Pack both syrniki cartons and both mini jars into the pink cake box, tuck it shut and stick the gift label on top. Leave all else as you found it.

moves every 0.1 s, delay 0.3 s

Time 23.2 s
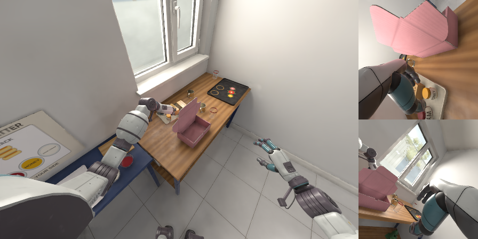C548 R608643327487567573480426564073t521511653i530605655m506605654e636606161 L476672424491585552401500484054t522479653i530405654m506405655e416639291 E511548

L501521508
L500519506
L499513504
hold
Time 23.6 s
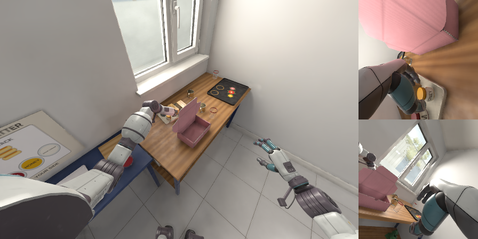C548 R607643327487567573480426564073t521511653i530605655m506605654e636606160 L478683428491585552401499484054t522479653i530405654m506405655e421639294 E511548

hold
hold
Lt500499500m500502499
Lt500496500i500504500m500505499
Lt500495500m500506499
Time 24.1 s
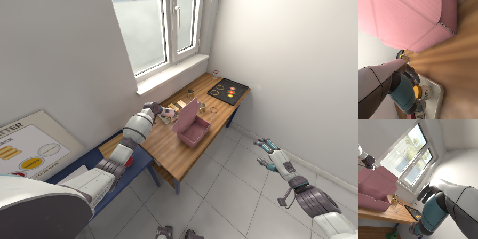C548 R607643327487567573480426564073t521511653i530605655m506605654e636606161 L478686430491585552401500484054t522479653i530405654m506405655e422639294 E511548

Li500504500m500504500
Lt500496500i500504500m500504500
Lt500497500i500504500m500504500
Lt500497500i500504500m500504500
Lt499496500i500504500m500504500
